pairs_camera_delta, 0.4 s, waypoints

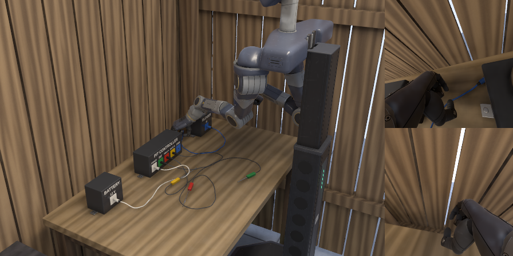R 294 -127 2325, -35 66 67, 65 -34 67, 11, tips 17 29 106, 17 66 108, 7 43 74, -10 40 66, -21 39 59. L -59 48 2221, 2 85 53, 100 2 -6, 12, tips 17 -28 106, 17 -66 108, 7 -44 74, -10 -40 66, -22 -39 59. Base. Camera 1048, -1 -90 -44

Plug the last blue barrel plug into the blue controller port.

R: position x=+0 y=+0 z=+0 grip=+1 index index_x=+0 index_y=+0 index_z=+0 middle middle_x=+0 middle_y=+0 middle_z=+0 ring ring_x=+0 ring_y=+0 ring_z=+0 little little_x=+0 little_y=+0 little_z=-1 | L: position x=+2 y=+10 z=+15 rotation rx=-0.1 ry=+2.7 rz=+1.3 grip=-11 thumb thumb_x=+1 thumb_y=-6 thumb_z=-3 index index_x=+1 index_y=+6 index_z=-2 middle middle_x=+0 middle_y=+0 middle_z=-1 ring ring_x=+0 ring_y=+0 ring_z=-1 little little_x=+0 little_y=+0 little_z=-1 | base forward=+0 left=+0 turn_left=+0.0
